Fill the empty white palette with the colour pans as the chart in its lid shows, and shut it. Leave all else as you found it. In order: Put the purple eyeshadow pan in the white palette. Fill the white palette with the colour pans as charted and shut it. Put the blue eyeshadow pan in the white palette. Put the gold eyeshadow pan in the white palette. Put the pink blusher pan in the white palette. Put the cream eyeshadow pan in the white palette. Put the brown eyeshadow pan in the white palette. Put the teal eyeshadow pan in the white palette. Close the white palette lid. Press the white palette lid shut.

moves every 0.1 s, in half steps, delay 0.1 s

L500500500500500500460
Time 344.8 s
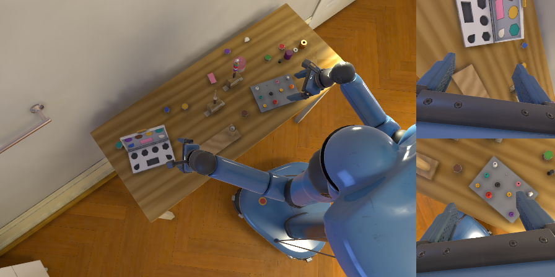C574 R588775385454587520535498594094e668746317 L475783319459584535503463593094e575746276

R507496497 L499494507500500500460
R520492491 L498486519500500500460
R543486483500504500500 L494468536496494502500
R568476476498508501500 L490448551489486505500
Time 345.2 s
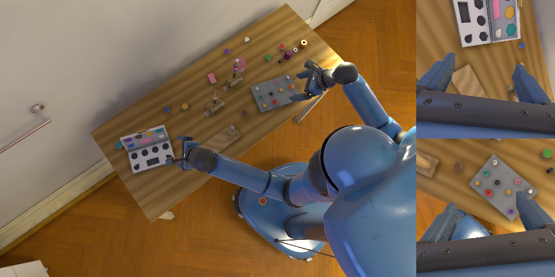C574 R591773383454586520535497593094e669746316 L475781322458584534503464593087e574746276

R581466470498512501500 L488438556483480506465
R586462467498514501500 L488434556480474505500
R584460468498514501500 L487438554477472504500
R578462469498512501500 L486442552477474504500
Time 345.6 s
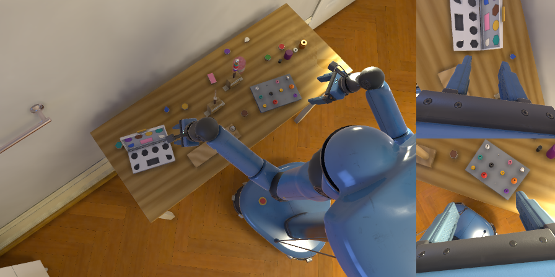C574 R610766376455586523544499590094e678745304 L472767334451586515488477596045e564746281

R564470476497508499500 L487444554479474503500
R545480482 L489446558478472501500
R525490491 L490446564478472501500
R508496499 L489444567480476500500
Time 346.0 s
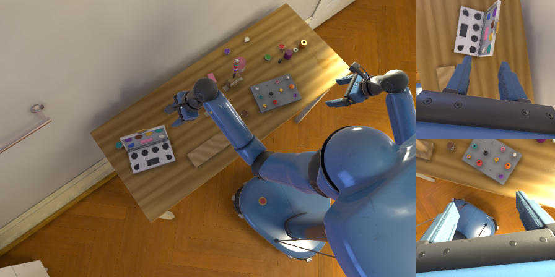C574 R622760371456587524548500587094e681743293 L469755346449585489467493594045e549742298

L491452557488484499500
L494468540496494500500
L498482519
hold
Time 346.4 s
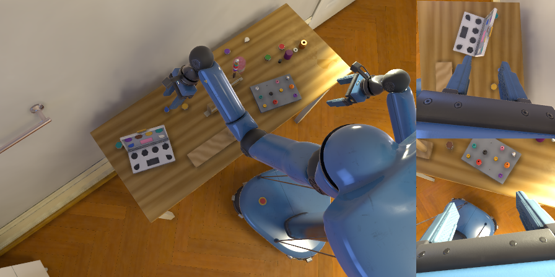C574 R622760372456587524548500588094e681743293 L468746358450584477458500591045e540733314

hold
hold
hold
B502498496
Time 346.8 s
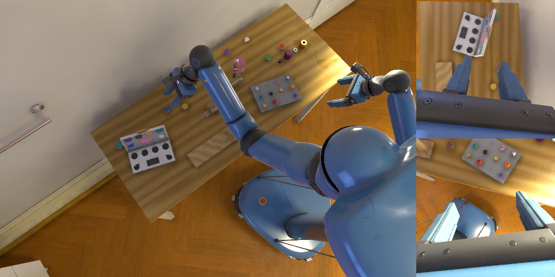C574 R623759371456587524548500588094e681743293 L468745358450584477458500591045e540733315

B508494487
B515489475
B522484464
R504504509 B527479455
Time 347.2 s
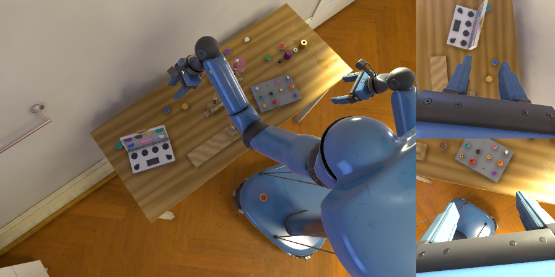C574 R629759376458587527553499585094e683743295 L473745370449584481464499593045e543733322

B530475448
B532473445
B532474445
L502496496 B530476448
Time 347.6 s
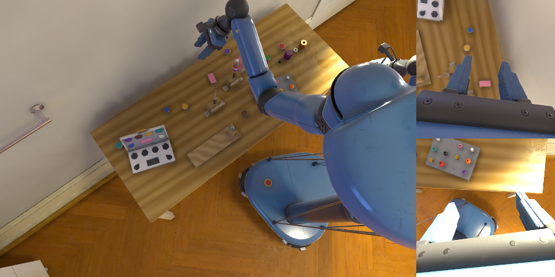C574 R652760392463587533566500575094e691743301 L497746412447584489479500598045e557733350

B526479453
B521482462
B515487472
B509493484
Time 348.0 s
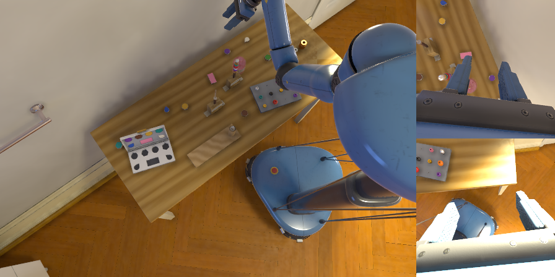C574 R672760401467587537576500565094e699743306 L522745442445584496492500600045e573733374

hold
hold
B500500500
R497504497 L497504497
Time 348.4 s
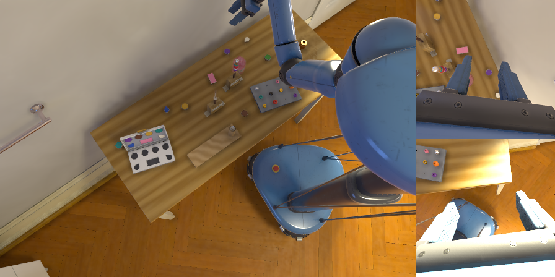C574 R674759401468587538577500564094e701743307 L525745445445584497494500600045e577733379

R503516503e500514500 L504514504e500514500
R506526506e500530503 L506524506e500528503
R503536503e500540503 L503534503e500538503
R499542499e500540497 L499544499e501542499
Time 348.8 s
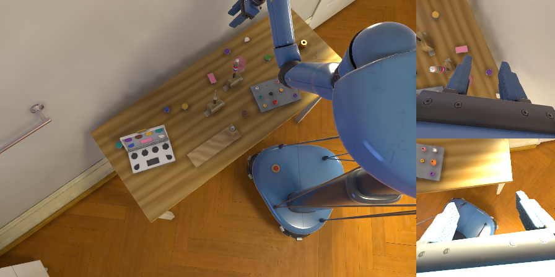C574 R675764402468587538577500564094e701746307 L525750445445584497494500600045e577736379

R497550497e501538493 L497554497e501544496
R497546497e500538494 L497548497e501542496
R501540499e500540500 L501538499e500540500
R501538501e499542501 L503536500e500540500
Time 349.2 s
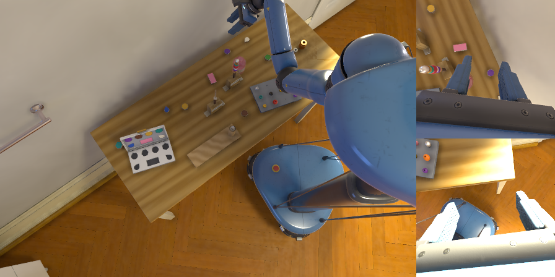C574 R674775401468587538577500564094e701754306 L525761445445584497494500600045e577746378

R501540501e500540500 L501538501e500540500
R500538500e500540500 L500538500e499538501
R500538500e499540501 L499538499e500540500
R500538500e499540501 L499540499e500540500
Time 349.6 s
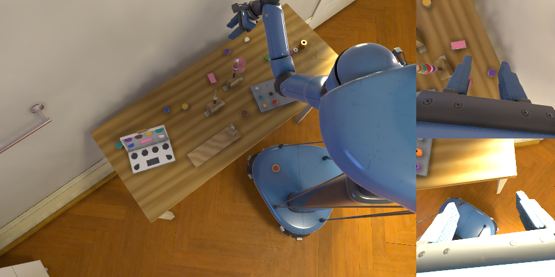C574 R675784401468587538577500564094e701763306 L525769445445584497494500600045e577755378

R499540499e500540500 L500540500e500540500
R500538500e500540500 L500538500e500540500
R500536500e499540501 L501536501e500538503
R500538500e500540500 L500538500e500540500
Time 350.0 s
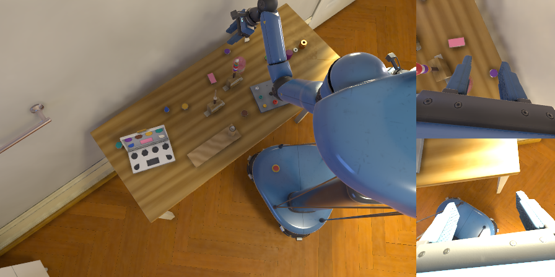C574 R675793401468587538577500564094e701772306 L525778445445584497494500600045e577764378

R500540500e500540500 L500540500e500540500
R500538500e500540500 L500538500e500540500
R500536500e499540501 L500536500e500540500
R501532499e499540504 L500530500e500538503
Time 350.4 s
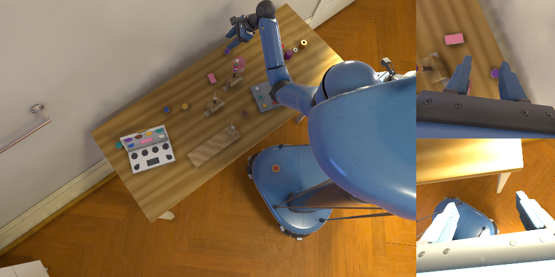C574 R674801401468587538577500564094e701781306 L525787445445584497494500600045e577773378

R501522499e500536506 L500520500e499530504
L500510500
hold
hold
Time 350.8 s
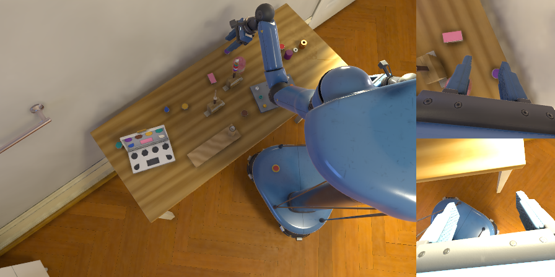C574 R675805401468587538577500564094e701788307 L525791445445584497494500600045e577779379

hold
hold
L506510508
L512522520500498500500
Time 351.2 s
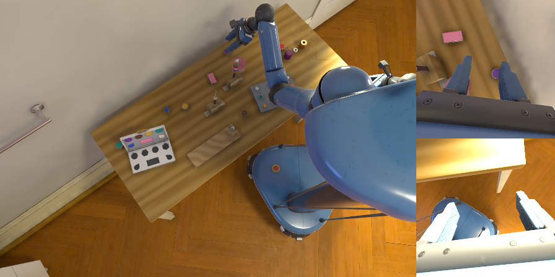C574 R675805401468587538577500564094e701788307 L525791445445584497494500600045e577779379

L520542534500490503500
L529558545499482504500
L527566544499480504500
L520568534500484503500
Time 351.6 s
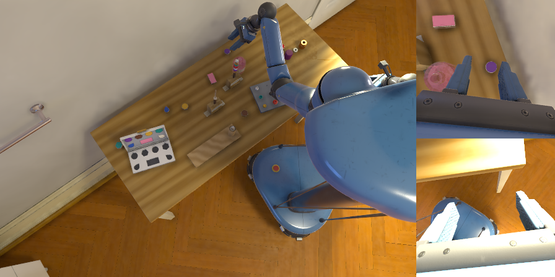C574 R675805401468587538577500564094e701788307 L530802453444582491485500599045e579776383

L510552521501490501500
L502532513
L499514504
hold
